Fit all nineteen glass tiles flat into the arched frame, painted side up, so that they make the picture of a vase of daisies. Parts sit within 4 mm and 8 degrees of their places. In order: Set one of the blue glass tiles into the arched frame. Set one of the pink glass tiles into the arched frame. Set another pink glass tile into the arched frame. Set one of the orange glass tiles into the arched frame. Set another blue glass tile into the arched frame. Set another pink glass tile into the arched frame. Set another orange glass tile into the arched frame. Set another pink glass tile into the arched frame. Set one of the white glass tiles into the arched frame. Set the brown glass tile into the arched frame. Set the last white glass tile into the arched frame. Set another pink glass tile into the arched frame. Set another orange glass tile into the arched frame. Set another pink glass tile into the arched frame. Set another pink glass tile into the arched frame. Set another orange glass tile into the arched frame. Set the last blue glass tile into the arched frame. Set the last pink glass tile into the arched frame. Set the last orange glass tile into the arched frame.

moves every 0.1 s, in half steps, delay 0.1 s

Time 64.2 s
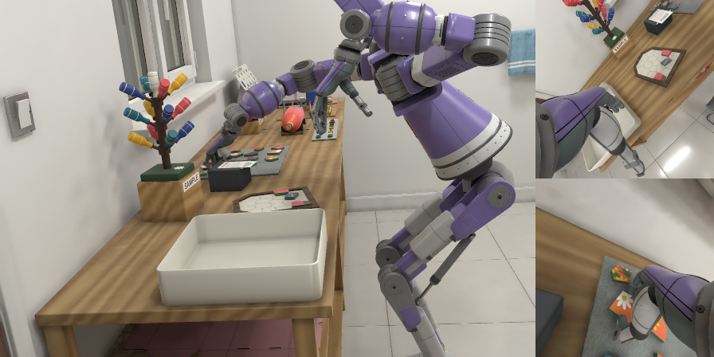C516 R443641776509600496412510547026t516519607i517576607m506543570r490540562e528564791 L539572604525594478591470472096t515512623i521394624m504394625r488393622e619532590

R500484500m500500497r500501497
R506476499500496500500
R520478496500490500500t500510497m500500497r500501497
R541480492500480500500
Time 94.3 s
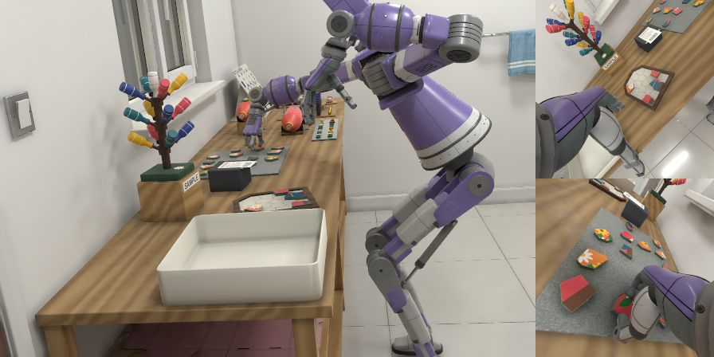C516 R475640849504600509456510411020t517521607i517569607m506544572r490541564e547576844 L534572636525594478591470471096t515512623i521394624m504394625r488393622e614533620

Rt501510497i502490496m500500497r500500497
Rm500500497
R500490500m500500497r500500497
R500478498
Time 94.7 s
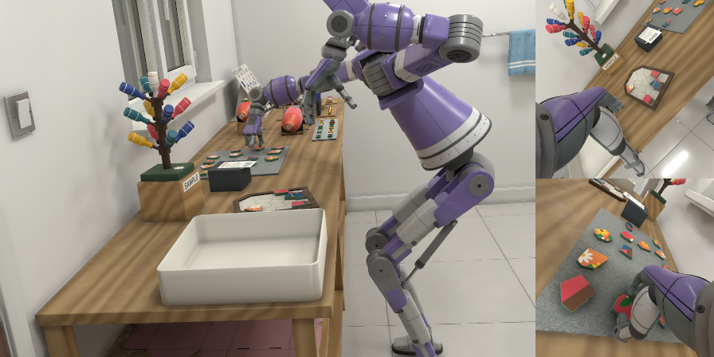C516 R475640849504600509456510411020t517522607i517570607m506544569r490541561e547576844 L534572636525594478591470471096t515512623i521394624m504394625r488393622e614533620

R497470492500502500500m500500497r500501497
R492466481500506500500
R483460462500512500500
R475454439500518500500t499509497m500501498r500501498
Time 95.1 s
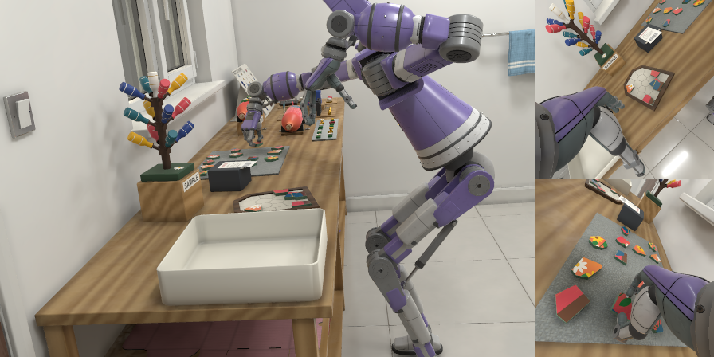C516 R474634846505599509453510412020t517522607i517570607m506544565r490542557e549573845 L534572636525594478591470471096t515512623i521394624m504394625r488393622e614533620

R468452413500524500500e505476509
R464454394498532500500
R466460386498534500500
R467462378498536500500
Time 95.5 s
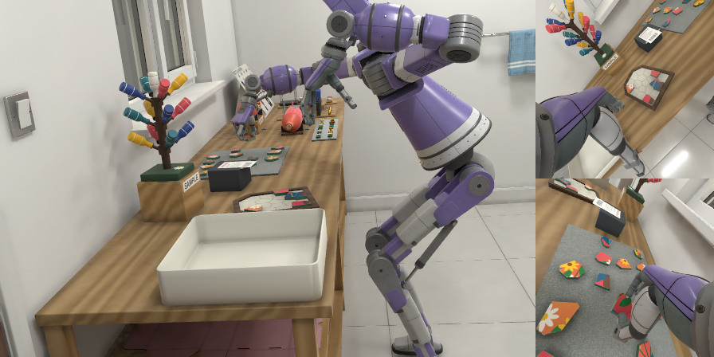C516 R467624827506599508437510423020t517522607i517570607m506545564r490542556e550569847 L534572636525594478591470471096t515512623i521394624m504394625r488393622e614533620

R471468379500536500500
R475472377500538500500e468484479
R481478378498538502500e458482472
R487482380498536502500
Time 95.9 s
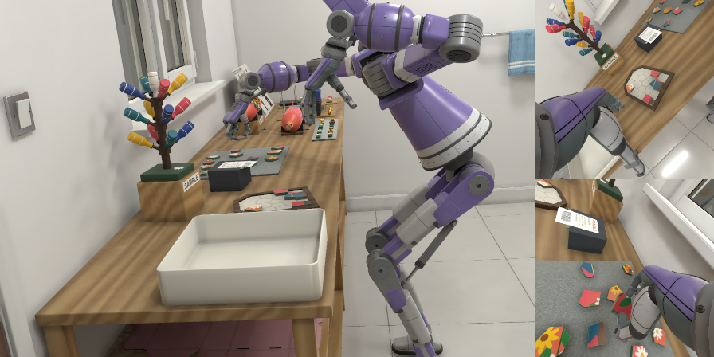C516 R461617801508599506419510443020t517522607i517570607m506545564r490542556e544566844 L534572636525594478591470471096t515512623i521394624m504394625r488393622e614533620

R492484387498534500500
R497488407500530500500
R498494430500522500500
R498496454498514500500
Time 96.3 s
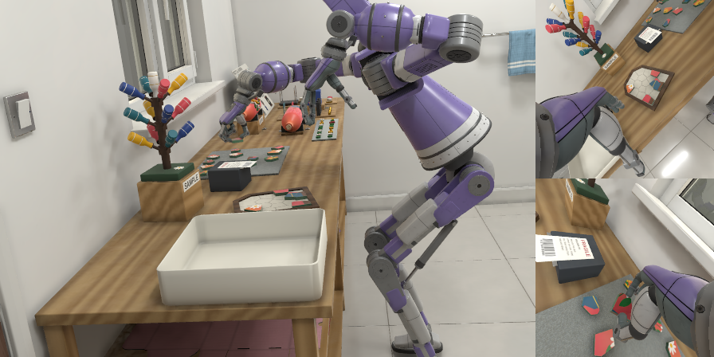C516 R460614778509600504408510463020t517522607i517570607m506545564r490542556e535564836 L534572636525594478591470471096t515512623i521394624m504394625r488393622e614533620

R500498476498508500500
hold
hold
hold
B497502500
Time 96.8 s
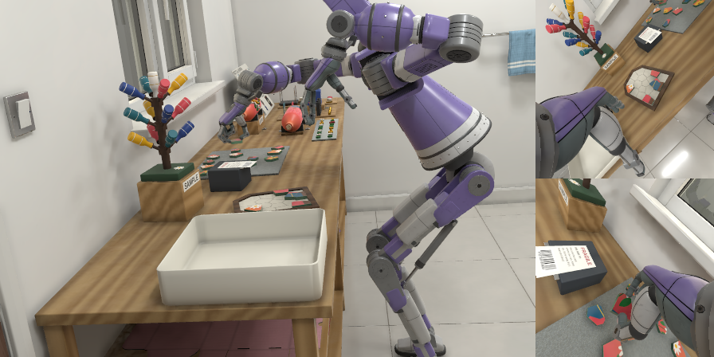C516 R460614774509600503406509467020t517522607i517570607m506545564r490542556e532564833 L534572636525594478591470471096t515512623i521394624m504394625r488393622e614533620

B490509500
B481517501
B473524501
B469528501
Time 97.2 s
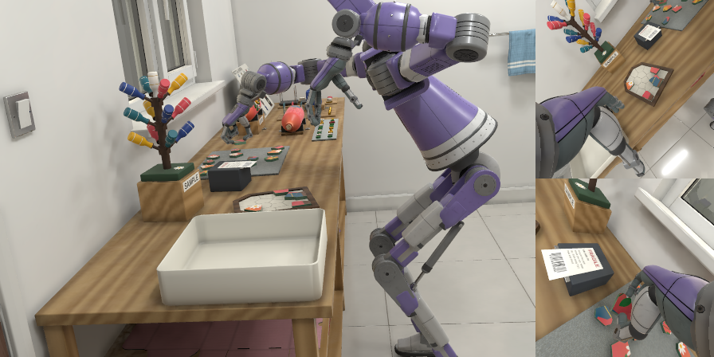C516 R464614768509600503406510467020t517522607i517570607m506545564r490542556e536564829 L539572630525594478591470472096t515512623i521394624m504394625r488393622e618533616

B469527501
Rt500510496i501490497m500501499r500501500 B474523501
B483515501
B493507500
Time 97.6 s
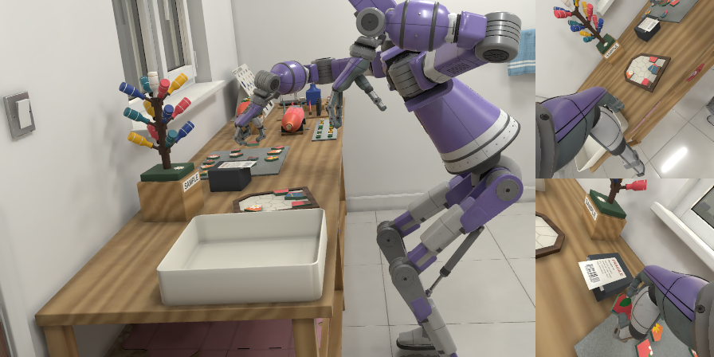C516 R475614755509600503406509467021t517522607i517570608m506545563r490543556e547564816 L551572617524595478591470472096t515512623i521394624m504394625r488393622e629533604

hold
hold
hold
hold
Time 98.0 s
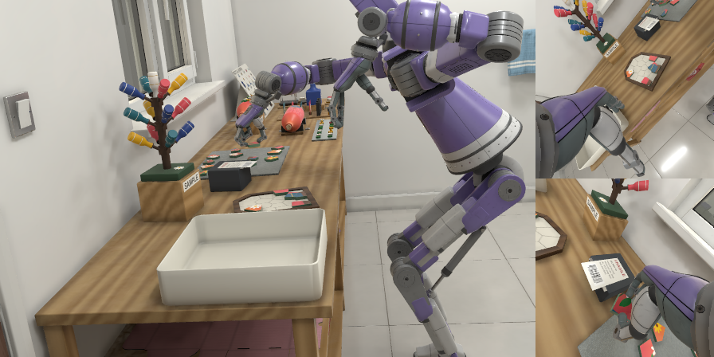C516 R475614755509600503406509467021t517522607i517570608m506546563r490543556e548564814 L551572617525594478591470472096t515512623i521394624m504394625r488393622e631533602

hold
hold
R499500484500504500500
R501500464500510500500
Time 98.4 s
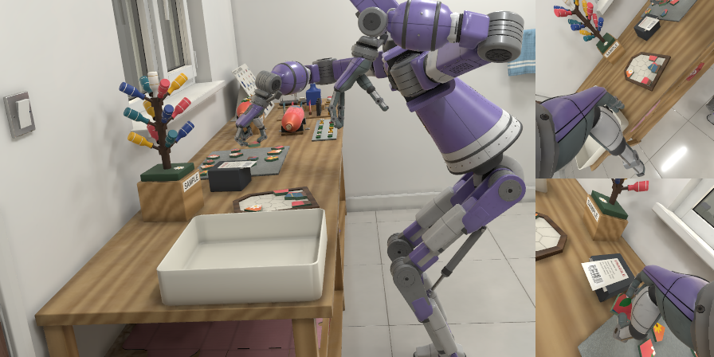C516 R476614754509600503406509467021t517522607i517570608m506546563r490543556e548564814 L551572617525594478591470472096t515512623i521394624m504394625r488393622e631533602

R506498438500518500500
R508498418500524500500
R512498397500528500500e454496431
R517500381500534500500e448492411
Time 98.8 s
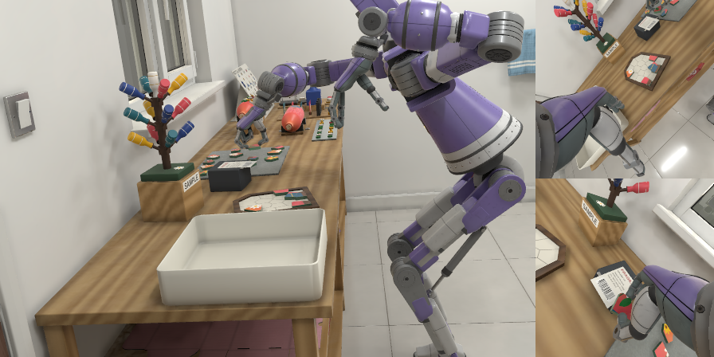C516 R477614739510600501402510481021t517522607i517570608m506546563r490543556e543565806 L551572617525594478591470472096t515512623i521394624m504394625r488393622e631533602

R523504378502538500500
R528508376500538500500
R533518379500536500500
R539526381500536500500
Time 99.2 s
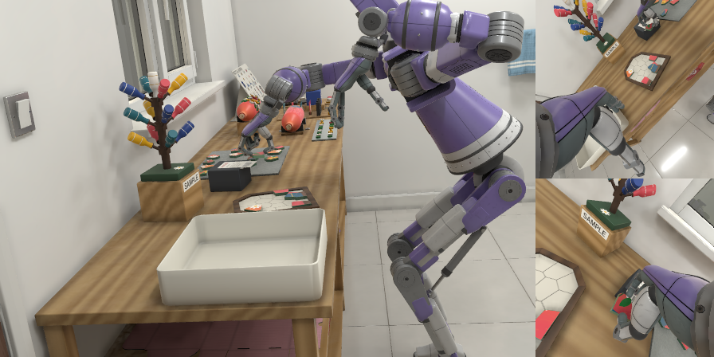C516 R482615713510600499401510508021t517522607i517570608m506546563r490543556e532565785 L551572617525594478591470472096t515512623i521394624m504394625r488393622e631533602

R543538385500536500500e489520375
R542546393500534502500e501522380
R538552411500528500500
R533554431500522500500
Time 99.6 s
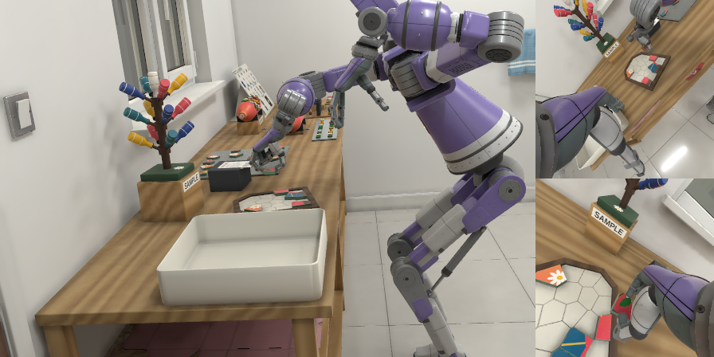C516 R491624689509600497406510533021t517522607i517570608m506546563r490543556e529570758 L551572617525594478591470472096t515512623i521394624m504394625r488393622e631533602

R520548460500514500500
R510538481500506502500
R505528492
R502520498
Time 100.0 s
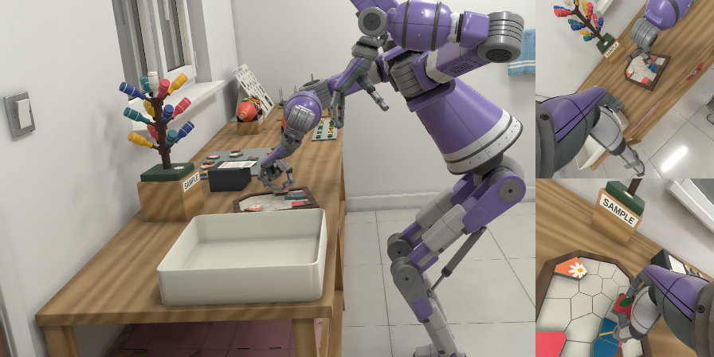C516 R495633681509600496410509542021t517522607i517570608m506546563r490543556e532576745 L551572617525594478591470472096t515512623i521394624m504394625r488393622e631533602

R500510500498500500500
hold
hold
hold
R504502502
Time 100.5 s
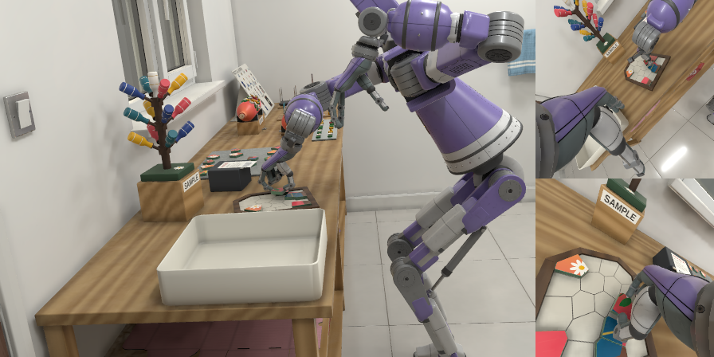C516 R495635681508600496410509542021t517522607i517570608m506546563r490543556e533578745 L551572617525594478591470472096t515512623i521394624m504394625r488393622e631533602

R506504505
R504504504
R500506502
R498508500
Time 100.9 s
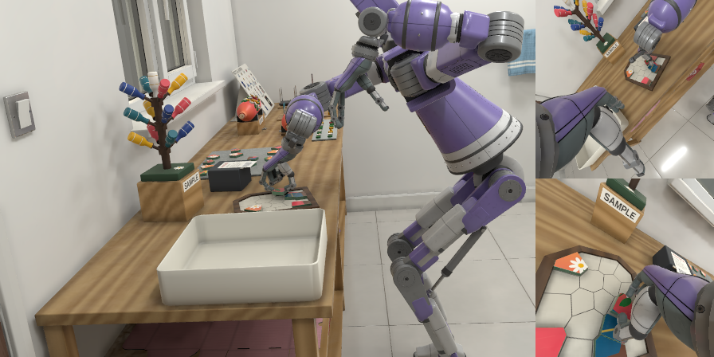C516 R495636681508600496410509542021t517522607i517570608m506546563r490543556e533578746 L551572617525594478591470472096t515512623i521394624m504394625r488393622e631533602

R500508500
R500508500t499510496
R500506500
R502506500
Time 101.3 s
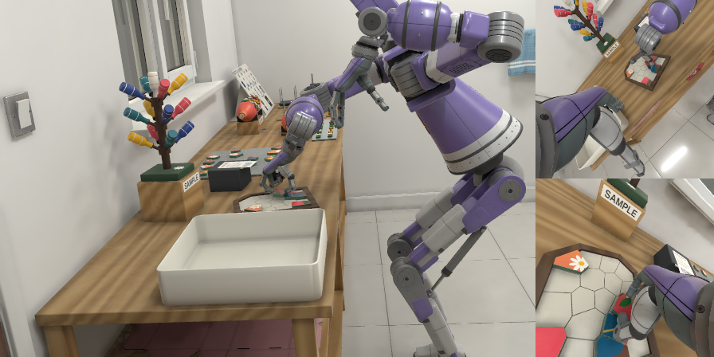C516 R495638681508600496410510542021t516522607i517570608m506546563r490543556e533579746 L551572617525594478591470472096t515512623i521394624m504394625r488393622e631533602

hold
R502502502
hold
hold
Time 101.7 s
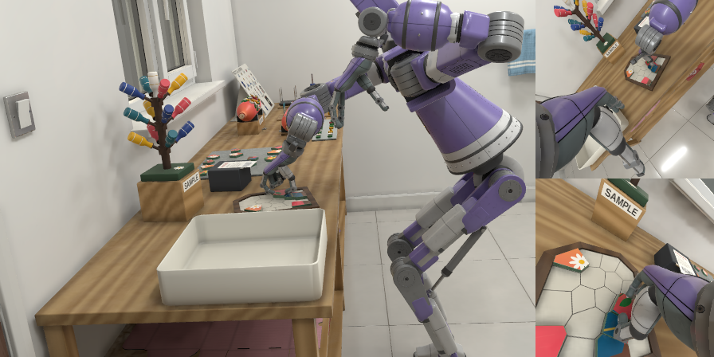C516 R496638681508600496410509542021t516522607i517570608m506546563r490543556e533580746 L551572617525594478591470472096t515512623i521394624m504394625r488393622e631533602

hold
Rt500505498i501494498
Rt501500500i500499500
Rt500499500i500501500
Rt500498500i500502500
Rt499497500i500503500
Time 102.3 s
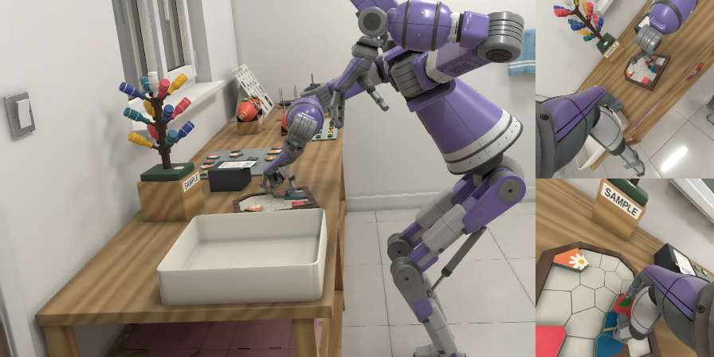C516 R496638682508600496410510542021t517522607i517570608m506546563r490543556e533580746 L551572617525594478591470472096t515512623i521394624m504394625r488393622e631533602

Rt499496500i499505500m500499502r500499502
Rt499494501i499507500m500498506r500498506
Rt500496500m500498507r500497507
Rm500499507r500498506
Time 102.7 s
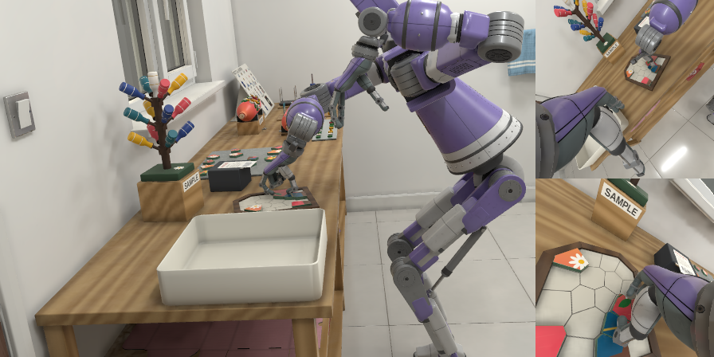C516 R496638682508600496410510542028t516517608i516576608m506544565r490542558e533580746 L551572617525594478591470472096t515512623i521394624m504394625r488393622e631533602

Rm500500505r500499504
R500494500m500500504r500500503
R500486500
R498476502
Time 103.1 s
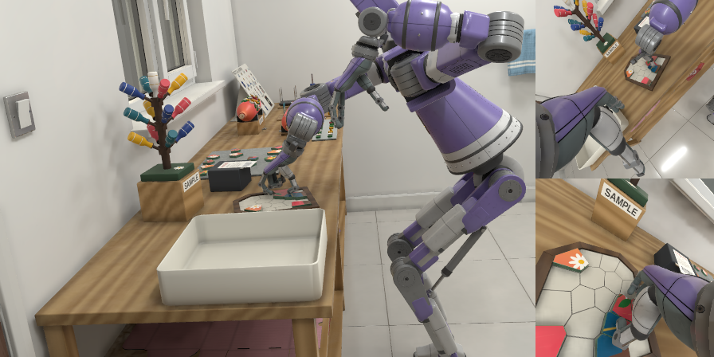C516 R496638681508600496410510542031t516515607i516579608m506543573r490540565e533579746 L551572617525594478591470472096t515512623i521394624m504394625r488393622e631533602

R495470506
R488458517500502500500
R477444536500504498500
R464438561500506498500
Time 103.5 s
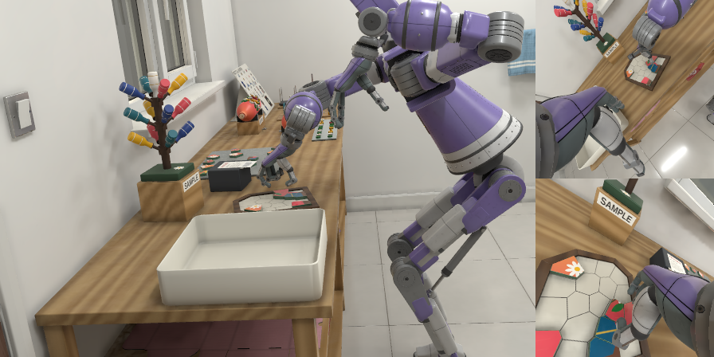C516 R494631683508600495410509543031t516515607i516579608m506543574r490540566e532576748 L551572617525594478591470472096t515512623i521394624m504394625r488393622e631533602

R454436584500510500500e484448569
R451446600500512500500e487444579
R452456612500514500500e496462588
R457470623502514500500e504478591
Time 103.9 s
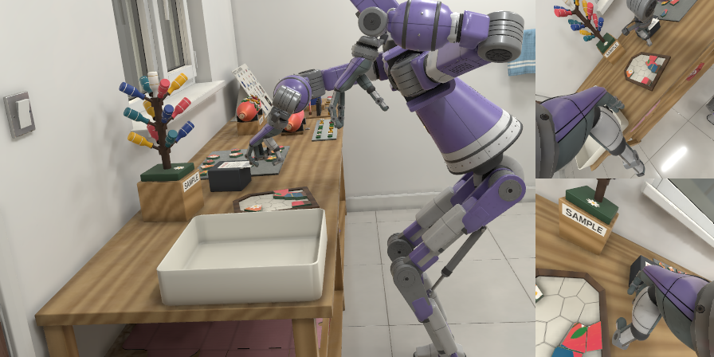C516 R485618700508600495413510548031t516515607i516579608m506543574r490540566e529567762 L551572617525594478591470472096t515512623i521394624m504394625r488393622e631533602

R463482623502514500500
R470490628500514500500
R480496629500514498500
R488502629500514498500e530498589
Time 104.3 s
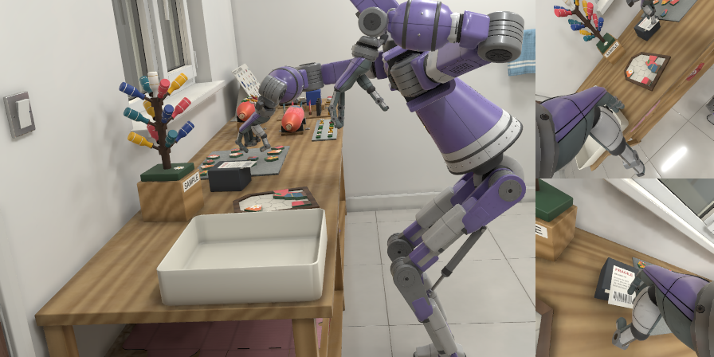C516 R477613727507600494419510557031t516515607i516579608m506543574r490540566e531564782 L551572617525594478591470472096t515512623i521394624m504394625r488393622e631533602

R496506630500514500500e538494592
R504512629500514500500e544500588
R514518630502514500500e550506585
R520524626502514500500e555506579
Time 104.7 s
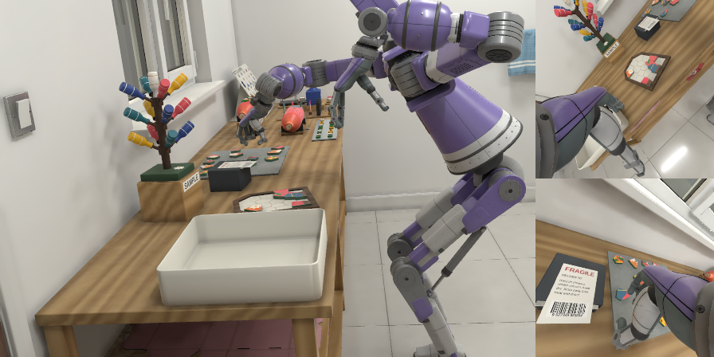C516 R476615755507599493425510565031t516515607i516579608m506543574r490540566e539564801 L551572617525595478591470472096t515512623i521394624m504394625r488393622e631533602

R527530625500514500500e563516576
R531536619500512500500
R537544618500512500500
R539548604500510500500
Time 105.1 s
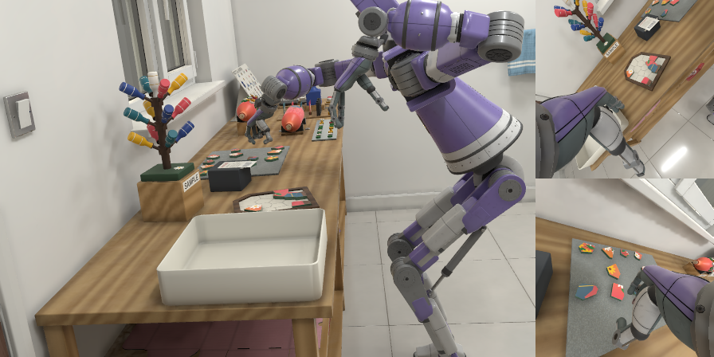C516 R482621782506600493432510573031t516515607i516579608m506543574r490540566e553567818 L551572617525594478591470472096t515512623i521394624m504394625r488393622e631532602

R534550586500508500500
R526544563502506500500
R518536542502506498500
R510526521
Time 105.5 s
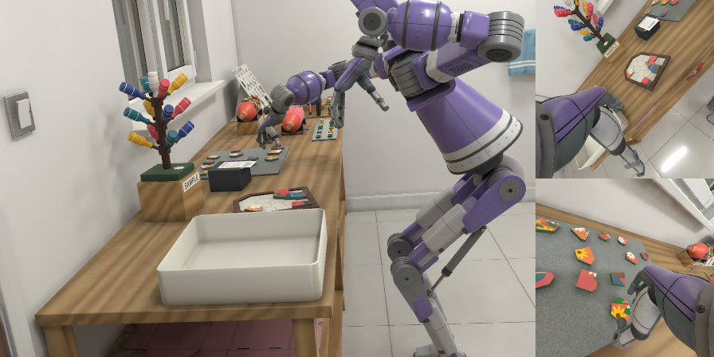C516 R489631801506600492437510577031t516515607i516579608m506543574r490540566e565571827 L551572617525594478591470472096t515512623i521394624m504394625r488393622e631532602

R505522509
R500514502
R498506500
hold
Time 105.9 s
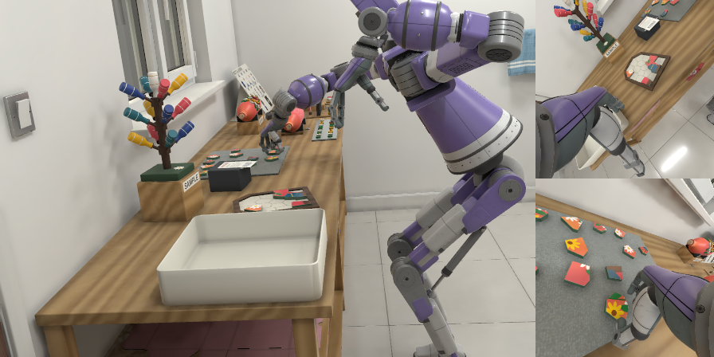C516 R491636804506600493438510578031t516515607i516579608m506543574r490540566e567572828 L551572617525594478591470472096t515512623i521394624m504394625r488393622e631532602

hold
hold
R494510495
R491520493e489502493
R493522493
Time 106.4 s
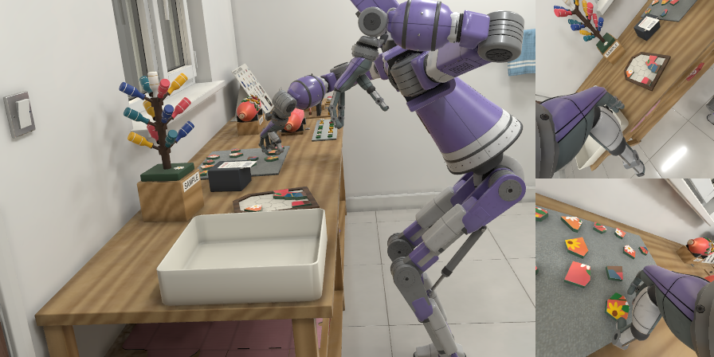C516 R490637804506600493438510578031t516515607i516579608m506543574r490540566e566573827 L551572617525594478591470472096t515512623i521394624m504394625r488393622e631532602

R496516498
hold
R500502500
hold
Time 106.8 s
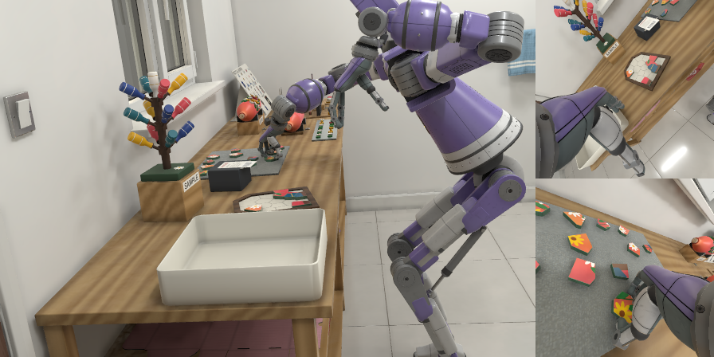C516 R489640803506600493438510578031t516515607i516579608m506543574r490540566e565573826 L551572617525594478591470472096t515512623i521394624m504394625r488393622e631533602

hold
Rt500503499i500497499
R500502500t501505499i501495499
hold
Rt501505500i501495500
Rt500502500i500498500
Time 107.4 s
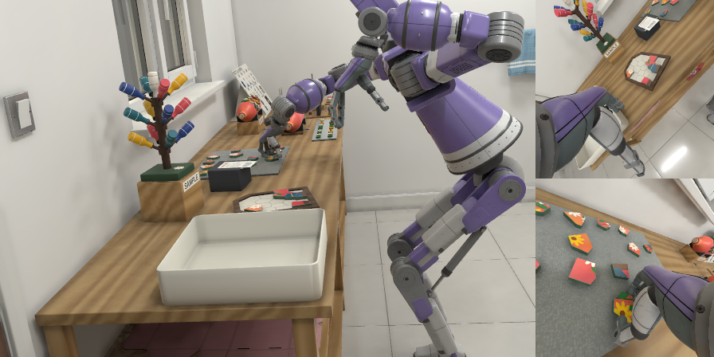C516 R489641803506600493438510578026t516518607i517575608m506543574r490540566e565573826 L551572617525594478591470472096t515512623i521394624m504394625r488393622e631533602

Rt500505499i500495499m500500498r500500498
Rt500509498i501492497m500500497r500500497
Rt500510498i501491497m500500497
Rt501511497i502490496m500500497r500500497
Rm500500497r500500497
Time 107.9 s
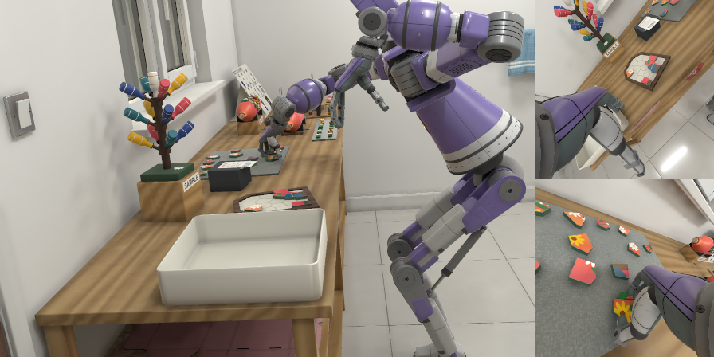C516 R489641803506600493438510578026t516518607i516575608m506543571r490540563e565573826 L551572617525594478591470472096t515512623i521394624m504394625r488393622e631533602

R500500500m500500497
R500490500m500500497r500501497
R500478500
R498468496500498502500t500510497m500500497r500501497
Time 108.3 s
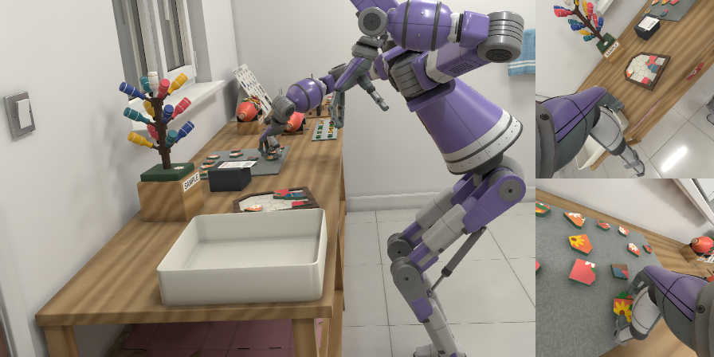C516 R489639803507600493438510578025t517519607i517575608m506543567r490541559e565573826 L551572617525594478591470472096t515512623i521394624m504394625r488393622e631533602

R499462488500492502500
R501454468500482500500
R501446448500470498500m500501498r500501499
R499442422500454500500e488476497
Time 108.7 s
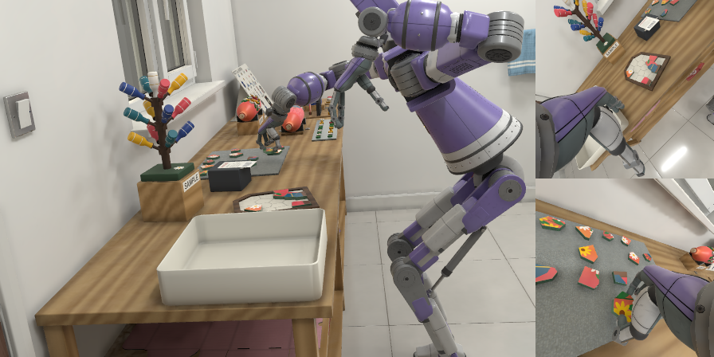C516 R489630798507600493431509571025t517519607i517575608m506543565r490542557e565571827 L551572617525594478591470472096t515512623i521394624m504394625r488393622e631533602

R499440401500442500500e479474490
R500448390498436500500e475480486
R503458386498434498500e470486479
R503468384500432500500e466492475
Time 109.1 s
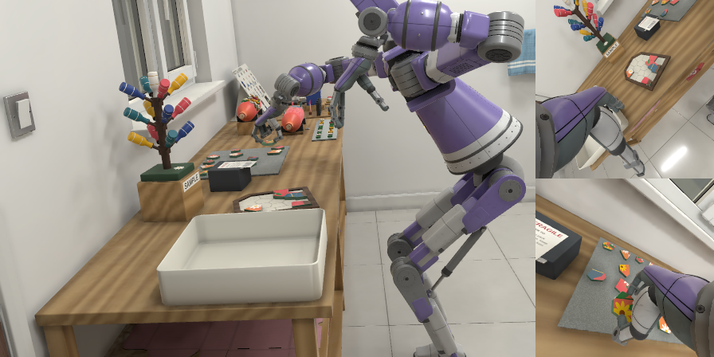C516 R489619777509600497407509536026t517519607i517575608m506544563r490543556e561566825 L551572617525594478591470472096t515512623i521394624m504394625r488393622e631533602

R501474386500434500500e463494470
R502482396498440500500e463494468
R500488410498448500500e467496469
R500496434498462500500e476500476
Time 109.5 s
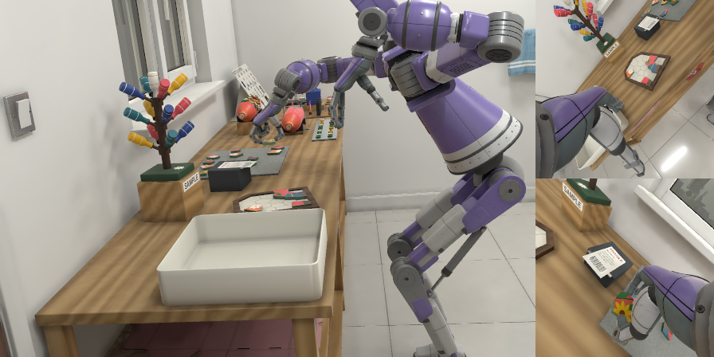C516 R490614753510600501401510489026t517519607i517575608m506544563r490543556e553564819 L551572617525594478591470472096t515512623i521394624m504394625r488393622e631533602

R500498458498476500500
R502500480500488500500
hold
R500500500
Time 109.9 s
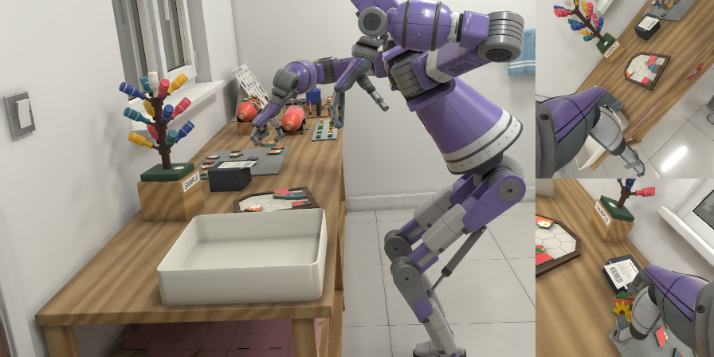C516 R490613745509600503404510473026t517519607i517575608m506544563r490543556e549564815 L551572617525594478591470472096t515512623i521394624m504394625r488393622e631532602

R500500502498500500500
hold
hold
B501499501
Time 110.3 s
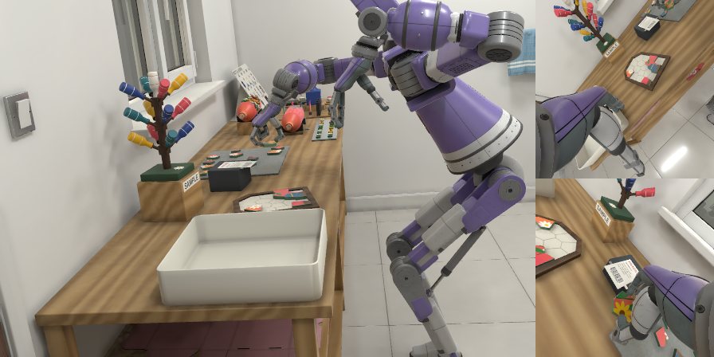C516 R490613745509600502404510473026t517519607i517575608m506544563r490543556e549564815 L551572617525594478591470472096t515512623i521394624m504394625r488393622e631532602

B505497510
B513492527
B522487545
B528484556
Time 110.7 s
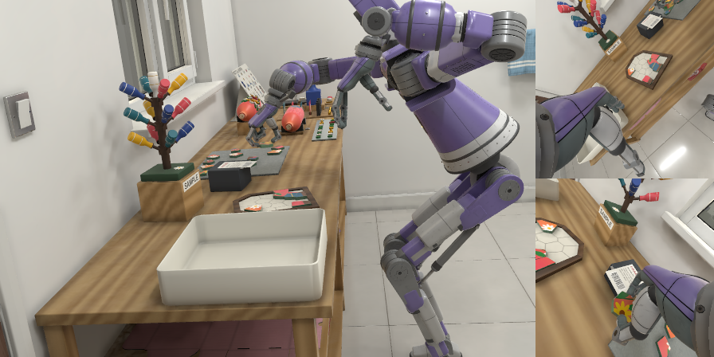C516 R485613741509600503406509468026t517519607i517575608m506544563r490543556e544564814 L553572615526595480593470477096t515512623i521394624m504394625r488393622e632532604

R496502502 B530483561
B529483558
B523486546
B515491532
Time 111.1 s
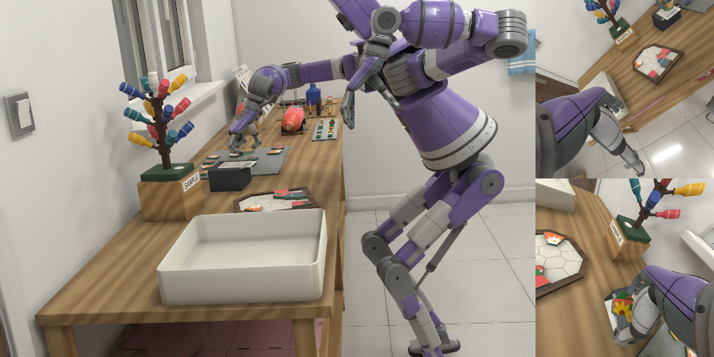C516 R470613725509600504413510452026t517519607i517575608m506544563r490543556e516564808 L558572614529594484595470493096t515512623i521394624m504394625r488393622e639533615

hold
hold
hold
hold
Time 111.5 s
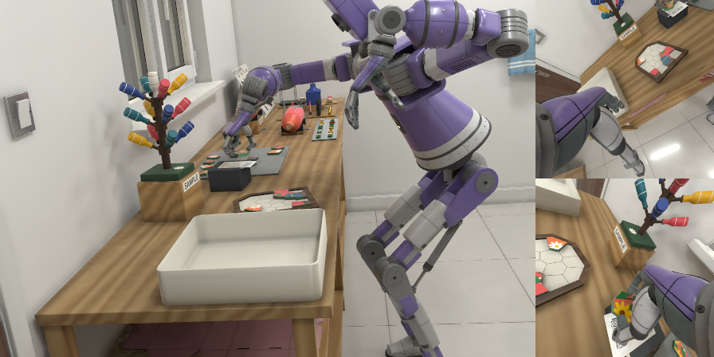C516 R467613721508600505415510449026t517519607i517575608m506544563r490543556e507564804 L560572613529595486595470497096t515512623i521394624m504394625r488393622e641532619

hold
hold
hold
R505500486500492500500
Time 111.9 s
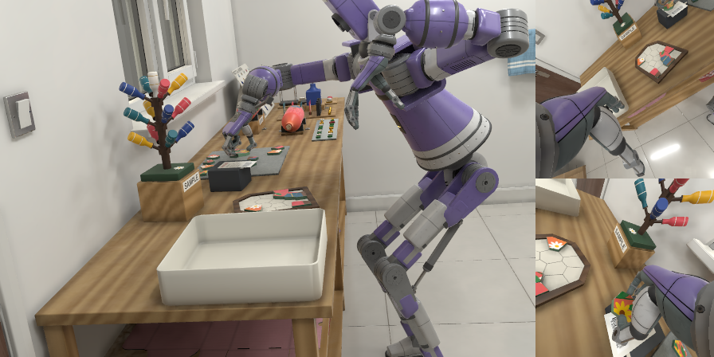C516 R467613721508600504414509449026t517519607i517575608m506544563r490543556e507564804 L560572613529594485595470496096t515512623i521394624m504394625r488393622e641532619

R509500469500482500500
R515500445502468500500
R521500426502456500500
R525506406500444500500
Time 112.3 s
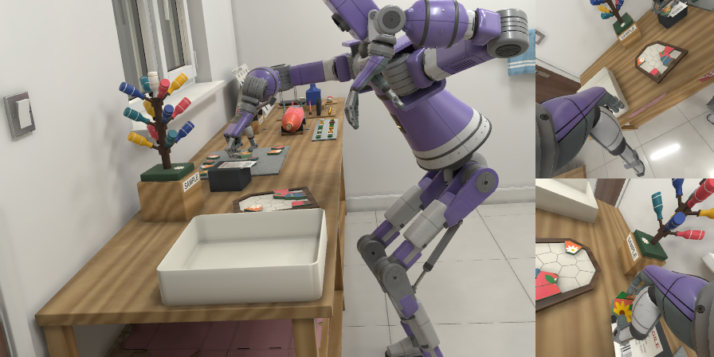C516 R470613713508599507425510435026t517519607i517575608m506544563r490543556e505565800 L560572613529594485595470496096t515512623i521394624m504394625r488393622e641532619

R530514392498436500500e475506421
R532522389498432500500
R532528389500432502500
R530538390500434502500
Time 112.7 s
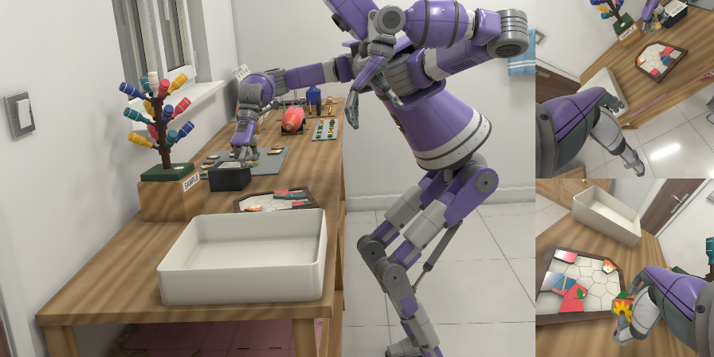C516 R476617690504599509463510407026t517519607i517575608m506544563r490543556e500566784 L560572613529594485595470496096t515512623i521394624m504394625r488393622e641532619

R527544400498440500500
R524548416498450500500
R520552434498460502500
R514546459500474502500
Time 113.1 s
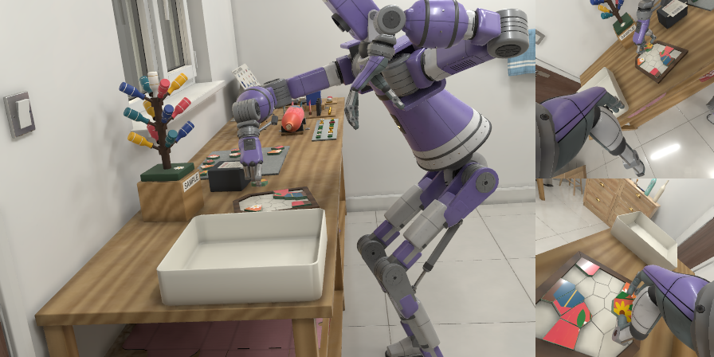C516 R481627670500600510503510401026t517519607i517575608m506544563r490543556e500573762 L560572613529594485595470496096t515512623i521394624m504394625r488393622e641532619

R506536480500486500500
R501526494e505508488
R500520498e502504498
R500510500
